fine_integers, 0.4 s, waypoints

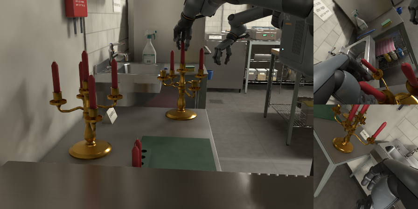R 265 -649 1025, 0 -1 -100, 91 42 -1, 29, tips 17 24 123, 26 70 124, 6 70 124, -13 40 67. L 495 -332 1141, 2 -2 -100, -42 91 -3, 31, tips 16 -23 123, 26 -70 125, 6 -70 125, -13 -40 66. Base. Camera 510 1035 1280, 8 -95 -30, -100 -8 1
26471,-64877,102506,16883,26476,-161,2927,1657,2417,12314,2561,6983,12431,560,7005,12447,-1309,4007,6667,49481,-33191,114114,-6793,30515,-375,3066,1617,-2304,12322,2563,-7009,12476,560,-7030,12498,-1310,-4008,6632,0,0,0

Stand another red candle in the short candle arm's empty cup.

26466,-64860,102522,16882,26474,-162,2947,1669,2447,12312,2506,6903,12429,560,6933,12447,-1312,4000,6653,49890,-31180,119209,-7098,30518,-305,3457,1717,-2105,12422,2563,-7210,12476,560,-7231,12498,-1327,-3981,6612,1,0,2
